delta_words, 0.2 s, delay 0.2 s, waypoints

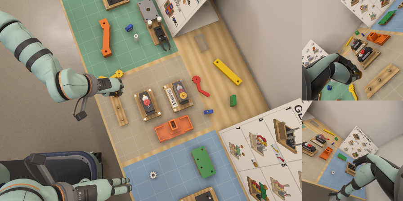R -120 580 -63, 0 100 0, 100 0 7, 81, tips 13 -10 103, 18 89 104, 3 89 105. L -133 767 198, 3 100 1, -93 3 -36, 0, tips 13 -31 104, 20 -45 106, 5 -40 105. Base. Camera 1680, -3 98 22, 100 3 0

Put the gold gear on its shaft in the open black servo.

R right 1 down 1 tipaway 0 L right 80 up 10 near 30 tipaway 0 open 1t500496499i499504499m500500499 B500500500
